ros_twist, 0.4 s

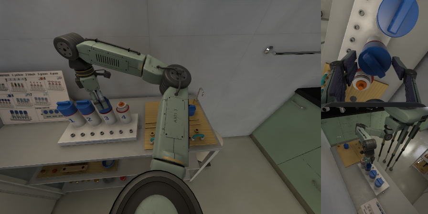R 656 251 194, 0 0 -100, 91 41 0, 73. Base. Head -5 45. Camera 237 -7 548, 71 -6 -71, -9 -100 0

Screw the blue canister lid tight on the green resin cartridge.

twist: {linear: {x: 0.000, y: 0.000, z: -0.001}, angular: {x: 0.00, y: 0.00, z: 2.03}}
gripper: {position: 0.073}
cmd_vel: {linear: {x: 0.000, y: 0.000}, angular: {z: 0.000}}
head: {pan: 0.00, tilt: 0.00}
